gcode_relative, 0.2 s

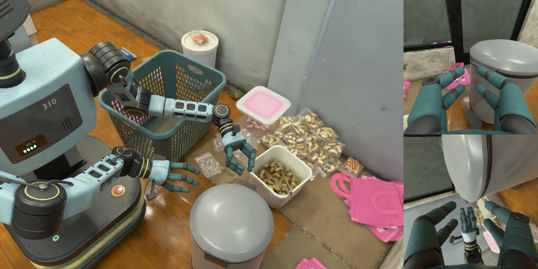R 363 261 398, 67 61 -42, -43 -14 -89, 49, tips 19 -32 131, 19 32 131, -19 32 131, -19 -32 131. L 439 445 359, 88 -42 -21, -43 -90 0, 20, tips 19 18 131, 19 -18 131, -19 -18 131, -19 18 131. Camera 758 -119 1241, -45 48 -75, 72 69 2

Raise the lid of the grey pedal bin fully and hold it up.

T2 G91 G1 X0.0 Y0.0 Z0.0 A0.0 B0.0 C0.0 S20.0
